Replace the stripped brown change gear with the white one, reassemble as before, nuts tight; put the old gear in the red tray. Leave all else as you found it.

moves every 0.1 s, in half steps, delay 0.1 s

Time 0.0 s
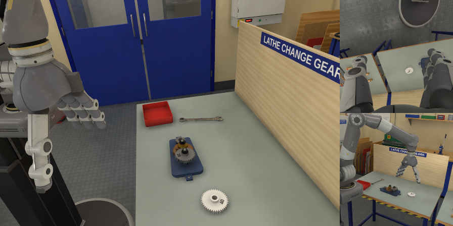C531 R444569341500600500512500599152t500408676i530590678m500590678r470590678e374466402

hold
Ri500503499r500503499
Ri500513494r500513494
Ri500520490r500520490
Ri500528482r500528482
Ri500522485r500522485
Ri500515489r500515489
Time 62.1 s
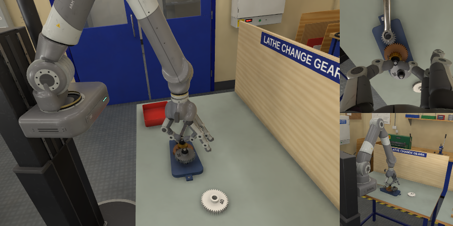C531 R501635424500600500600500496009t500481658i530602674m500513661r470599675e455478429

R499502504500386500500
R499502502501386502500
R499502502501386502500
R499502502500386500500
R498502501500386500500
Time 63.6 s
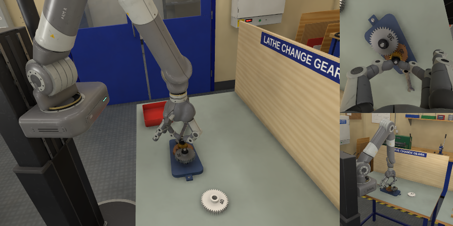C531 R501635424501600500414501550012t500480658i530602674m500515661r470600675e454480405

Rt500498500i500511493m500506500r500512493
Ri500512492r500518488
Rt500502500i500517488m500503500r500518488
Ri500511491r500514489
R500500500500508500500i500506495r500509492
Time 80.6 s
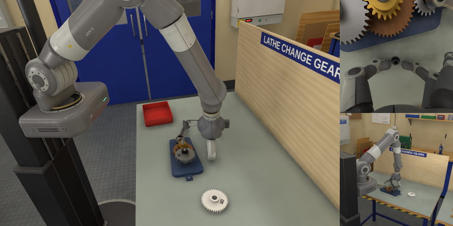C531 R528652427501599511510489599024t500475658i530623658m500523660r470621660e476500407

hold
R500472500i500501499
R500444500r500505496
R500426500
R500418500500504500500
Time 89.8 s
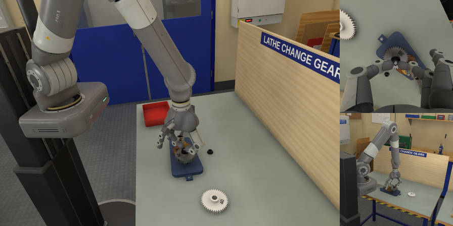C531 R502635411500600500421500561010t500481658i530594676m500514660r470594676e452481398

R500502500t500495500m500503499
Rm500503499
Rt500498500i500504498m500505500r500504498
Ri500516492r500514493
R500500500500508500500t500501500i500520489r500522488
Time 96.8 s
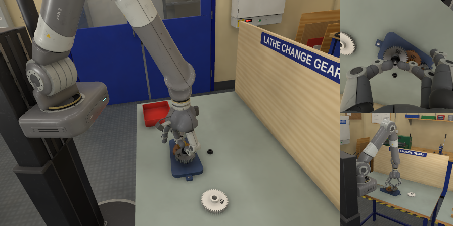C531 R502635411500600500431500572009t500480658i530595676m500513660r470595676e452481398

R502502499501486502500t500499500m500501500
R502502499t500497500m500502500
R499502498500502500500t500495500m500503500
Rt500495500m500504500
Rt500498500i500502499m500505500r500502499
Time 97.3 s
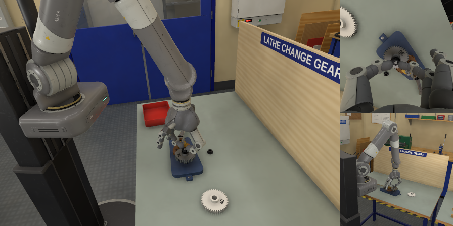C531 R502635411500600500421500561015t500478658i530595676m500516660r470595676e452481397

Ri500512494r500512494
Rt500501500i500520489r500520489
R500500500r500520488
R500500500500516500500t500501500i500515490r500516489
R501500502500560500500t500501500i500512491r500511491e506494528
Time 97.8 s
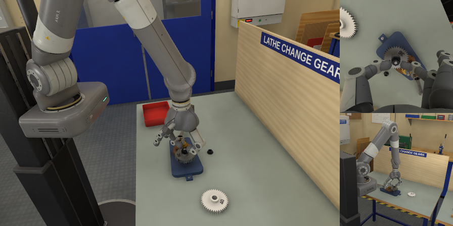C531 R502635410500600500422500563020t500477658i530613666m500520660r470614665e452481398

R501500502500598500500r500508493
R502500501500612500500i500506495
R502500499500614500500
R502500499500616500500
R502500501500614500500i500501499
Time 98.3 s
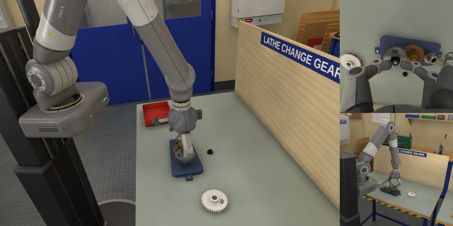C531 R502635411500600500508500600019t500477658i530624658m500520660r470624657e454479409

R502498499500614500500r500501500
R501498498500614500500
R501500498500614500500
R500500500500614500500
R500500500500614500500e506502544
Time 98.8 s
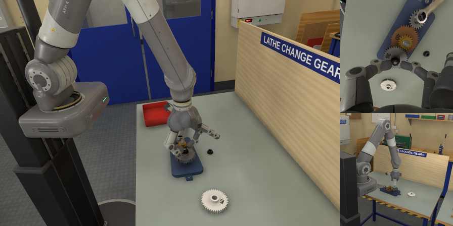C531 R503635410500600500593500536019t500477658i530625657m500520660r470625657e456479419

R499500498500614500500
R499500498500614500500
R499500498500612500500
R498500499500614500500
R498500499500614500500
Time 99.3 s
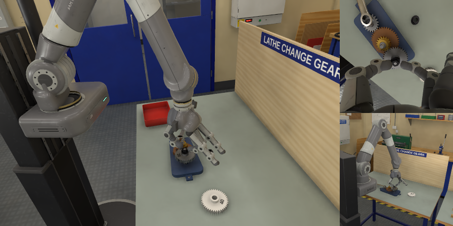C531 R503635410500600500573500431019t500477658i530625657m500520660r470625657e457480430

R498500499500614500500
R498500501500614500500
R498502501498614501500
R498500501498614501500
R498500501500614500500
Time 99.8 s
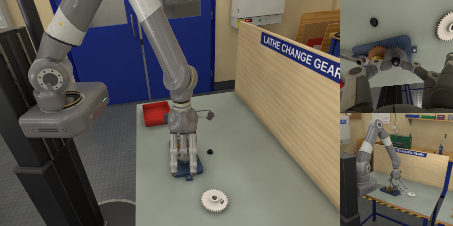C531 R502635410500600500469500405019t500477658i530625657m500520660r470625657e459484444

R498500501500612500500e506524560
R498502501500614500500
R499502504500614500500
R499500502498614501500
R498500501498614501500t500505500m500495500
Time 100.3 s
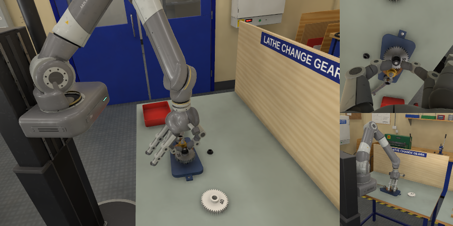C531 R502635410500600500401500486019t500477658i530625657m500520660r470625657e460492461

R501500502500614500500
R501500502500598500500t500505500m500495500
R500500500500554500500t500499500m500495500
Rm500495500
Rm500495500
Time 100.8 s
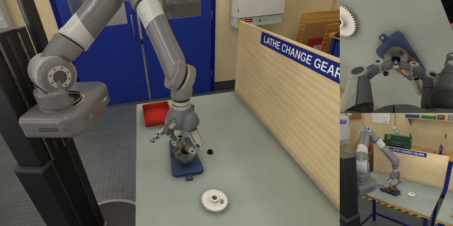C531 R502635411500600500422500562010t500481658i530625657m500514661r470625657e461499472

Rt500502499i500499501m500498498r500499501
Rt500504498i500495505m500496497r500496504
Ri500493506r500493506
R499502498500486500500t500505498i500493506m500494497r500493506
R499502498500440500500i500492506m500493497r500493505
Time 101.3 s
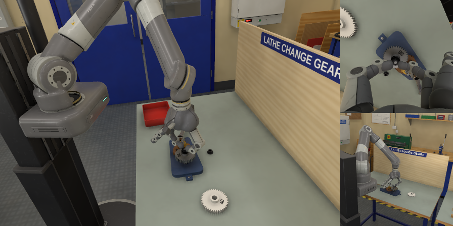C531 R502635411500600500419500558010t500480658i530619662m500513660r470617663e461499471

R499500498500400500500t500505498i500492506m500492497r500495503
R499500496500386500500i500492506m500491496r500496503
R501502498500384500500i500492505r500498501
R501502498500384500500t500505497i500492505m500492496
R503502497500386500500r500500499
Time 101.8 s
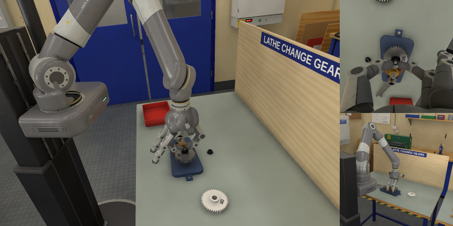C531 R502635410500600500409500458009t500481658i530607670m500514660r470606671e460488455

R503502497500386500500i500493504
R504500499500384500500
R506500498500384500500
R506502500500384500500i500496502r500505497
R506502500500384500500
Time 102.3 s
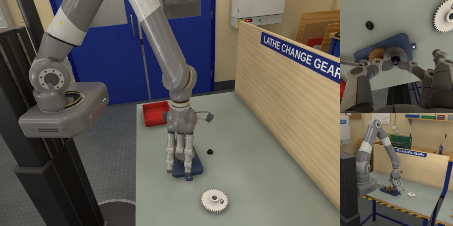C531 R502635410500600500499500400009t500481658i530600674m500514660r470603673e458482440

R507500502501386502500
R505500503500386500500
R505502503502386499500i500498501
R503502503501384502500
R503502503500384500500
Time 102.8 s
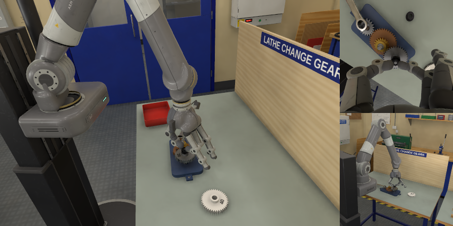C531 R503634410500600500590500456009t500481658i530597676m500513660r470608671e457480427

R501502504500386500500
R501502504500386500500
R501502504501384502500
R499500504501384502500
R499500502500386500500
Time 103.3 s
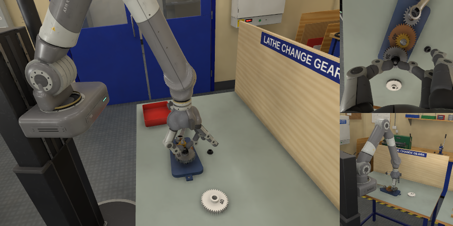C531 R503634410500600500579500562009t500480658i530597676m500513660r470608671e455479416

R499502502500386500500
R498502501501386502500
R498502501501386502500
R498502501500386500500
R500502500500386500500
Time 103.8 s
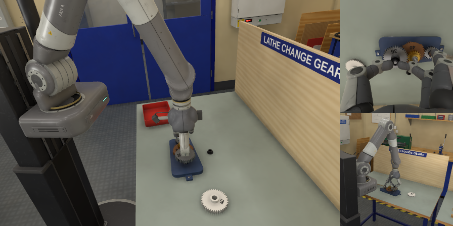C531 R502634411500600500479501598009t500480658i530597676m500513660r470608671e453479405

R499502498501386502500
R499500498501400502500t500504499m500495498e495506468
R502502499500444500500t500501500m500499500
R502502499t500498500m500501500
Rt500497500m500502500
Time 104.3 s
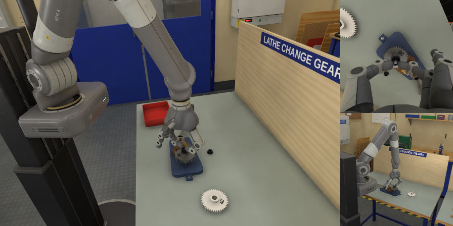C531 R502634411500600500421500561010t500481658i530597676m500514660r470608671e452481399

Rt500495500m500504500
hold
Rt500498500m500503500
Ri500512494m500503500r500507495
Rt500501500i500517490
Ri500516490r500513490
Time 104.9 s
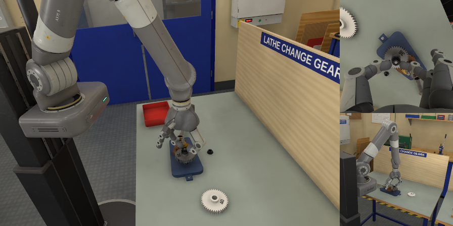C531 R502634411500600500421500562019t500476658i530603673m500519660r470610669e452481399

R500500500500514500500
R500500500500560500500i500514488r500509492
R501500502500600500500
R503498503500612500500r500505496
R502498501500614500500r500503497
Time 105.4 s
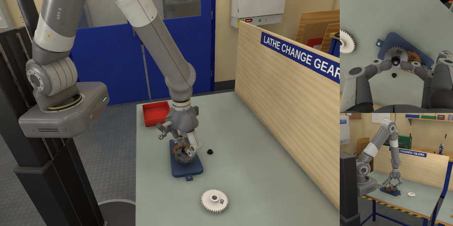C531 R502635411500600500464500593019t500477658i530617664m500520660r470619662e454480405

R502500499500616500500i500509492r500503497
R502500499500614500500r500505496
R502500499500614500500i500505496r500503497
R501500498500614500500i500503497r500503497
R501500498500614500500r500505496
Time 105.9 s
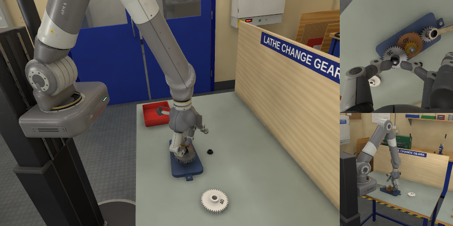C531 R503634411500600500569500573019t500477658i530624658m500520660r470619662e455479414

R499500498500614500500i500501499r500508493e505500546
R499500498500614500500
R500500500500614500500r500505496
R499500498500614500500r500501499
R499500498498614501500
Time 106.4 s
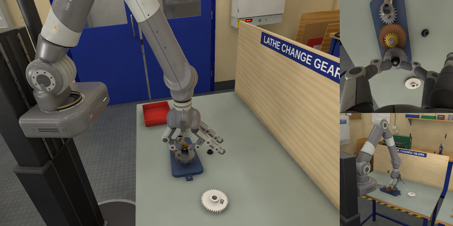C531 R503634410500600501595500469019t500477658i530625657m500520660r470625657e457480426

R498500499498612501500
R498500501500612500500
R498500499500614500500
R498500499500616500500
R498500501500614500500
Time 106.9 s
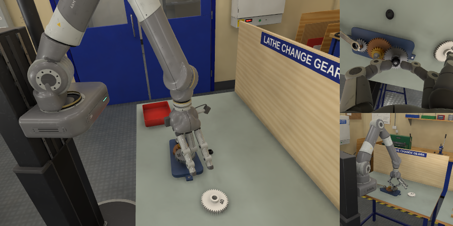C531 R503634410500600500514500401019t500477658i530625657m500520660r470625657e458482438

R497500503500614500500
R496502501498614501500
R498500501498614501500
R499500502500614500500
R499500502500612500500
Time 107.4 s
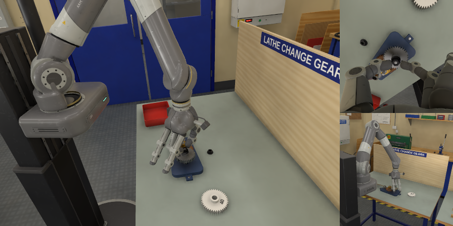C531 R502634410500600500417500445019t500477658i530625657m500520660r470625657e459487454

R501500502500612500500
R501502502500614500500t500505500m500495500
R501502502498614501500
R501500502500600500500t500505500m500495500
R500500500500554500500t500499500m500494500
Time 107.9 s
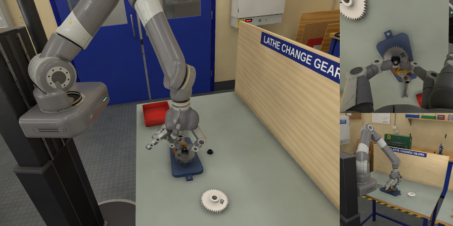C531 R502634411500600500413500549012t500480658i530625657m500516660r470625657e461498470

R498502499500514500500m500495500
Rt500500499m500499499
Rt500502499i500498502m500497498r500498502
R501500498501484502500t500504498i500495505m500496497r500495504
R499500498501442502500i500493506m500496498r500493506
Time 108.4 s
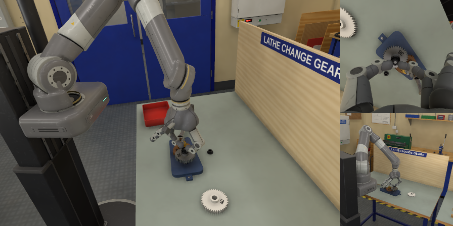C531 R502634411500600500420500560010t500480658i530624657m500513660r470624657e461498470

R499500498500406500500i500493505m500495498r500494505
R499500498500392500500t500504498i500494505m500494497r500492506
R501500498500390500500i500492506m500493497r500492506
R501500498500390500500t500505498i500492506m500492496r500492506
R503500497500390500500r500492505
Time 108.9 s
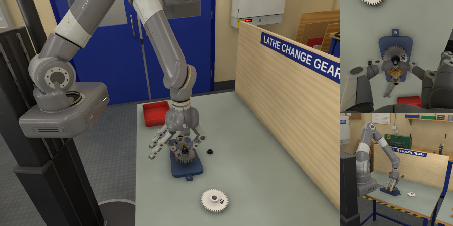C531 R502634410500600500404500473010t500481658i530614666m500514660r470613666e459488456

R503500497502392499500i500493504r500492505
R504500499502392499500i500494504r500493504
R504500499500392500500i500494504r500493504
R504500501500390500500i500494503r500494503
R504500501500390500500i500497502r500494503
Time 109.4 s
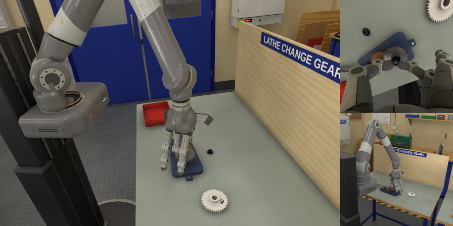C531 R502634410500600500477500403009t500481658i530605672m500514660r470603673e458482441

R504500501500390500500
R505502503500392500500i500498501r500495502
R505502503500392500500i500499500
R503500503501392502500
R503502503501390502500i500499500
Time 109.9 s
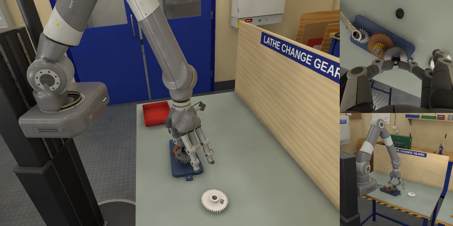C531 R503634410500600499574499433009t500481658i530600674m500514660r470596676e456480429

R503502503501390502500i500497501
R501502504500392500500
R501502504502392499500i500496502
R501502504501392502500
R499502502501390502500
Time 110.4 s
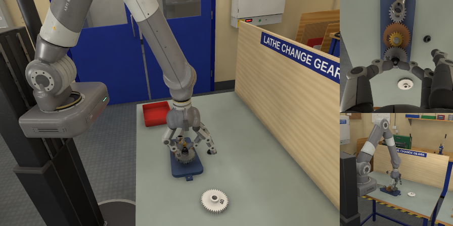C531 R503634410500600500595500533009t500480658i530597675m500513660r470595676e455479418

R499502502500390500500
R499502502500392500500
R499502502500392500500
R498502501501392502500e497504466
R500502500501390502500
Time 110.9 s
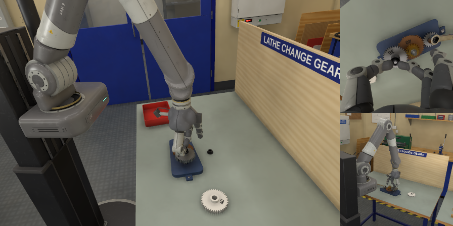C531 R502634411501600500517500599009t500480658i530596676m500513660r470595676e453479408

R500502500501390502500
R499502498500406500500
R499502498500448500500
R500502500
hold
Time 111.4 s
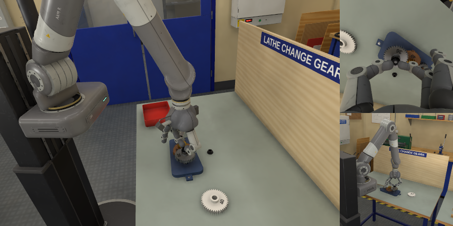C531 R502634411500600500443500582009t500481658i530596676m500513660r470595676e452480401

hold
R498480499
R492462494502504501500
R474468480502510501500
R457488464505518503500
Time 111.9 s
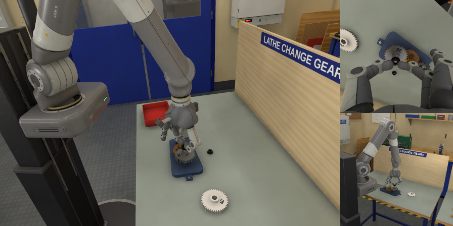C531 R501629410500600501445500584009t500481658i530596676m500513660r470595676e446476401

R441502450507524504500
R430510441508528506500
R424514436509528504500
R428522441509528504500
R444546455505522503500
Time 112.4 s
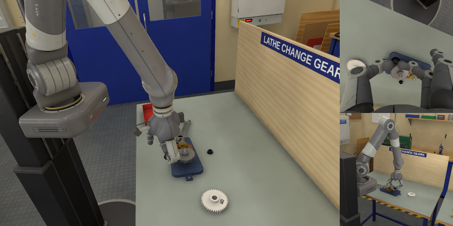C531 R483630395498600508467492594009t500481658i530596676m500513660r470595676e436475390

R467568472503512503500
R487576489
R497574497500502500500
R498556501
R501536502
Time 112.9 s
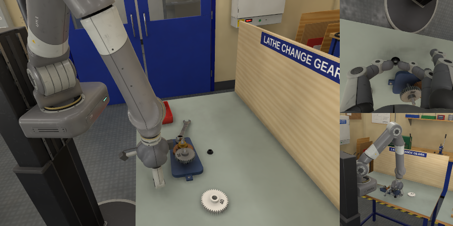C531 R476649389497599512476488596009t500481658i530596676m500513660r470595676e449487380

R501518502
hold
hold
Rt500504498i500499500m500494497
Rt500501499m500498499
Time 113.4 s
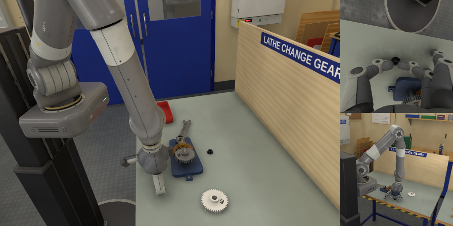C531 R476652390497599511476489596009t500481658i530596676m500514660r470595676e451489380

Rt500499500i500501500m500501500
Rt500498500i500501500m500502500
Rt500496500m500504500
Rt500493500i500508496m500509500r500508496
Rt500496500i500516491r500519490
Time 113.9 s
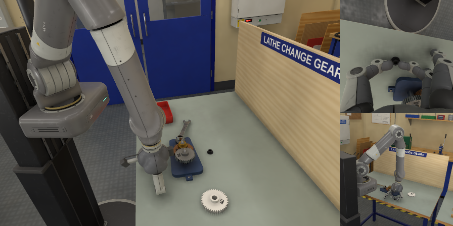C531 R476652390497599511476489596014t500479658i530596676m500516660r470595676e451489380

Ri500517490m500505500r500520488
Ri500515490r500517489
Ri500512491r500511491
Ri500511491r500509492
Ri500508493r500506495
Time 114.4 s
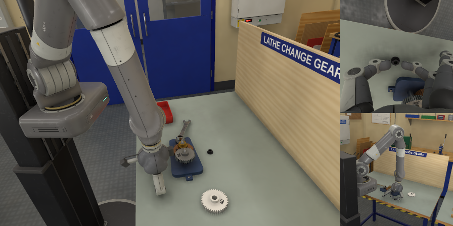C531 R476652390497599511476489596024t500475658i530618663m500522660r470619662e451489380

Rr500504496
Ri500503498r500502498
hold
R500496500
R500474500
